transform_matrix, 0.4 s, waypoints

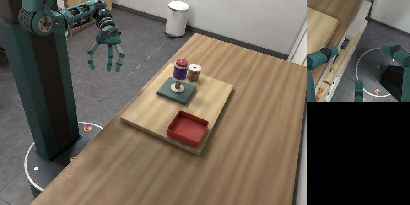R 230 57 921, 31 -50 -81, -95 -11 -30, 92, tips 0 -53 153, 47 27 153, -48 28 153. Base. Camera 845 -594 1520, -38 65 -65, 82 57 9
matrix: -0.061 -0.948 0.311 0.230 -0.862 -0.107 -0.496 0.057 0.503 -0.298 -0.811 0.921; gripper: 0.092; thumb: 0.000 -0.053 0.153; index: 0.047 0.027 0.153; middle: -0.048 0.028 0.153
base: 0.000 0.000 0.000

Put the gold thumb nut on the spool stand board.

matrix: -0.159 -0.966 0.205 0.188 -0.923 0.072 -0.378 0.064 0.350 -0.249 -0.903 0.871; gripper: 0.077; thumb: 0.000 -0.049 0.153; index: 0.040 0.023 0.153; middle: -0.040 0.023 0.153
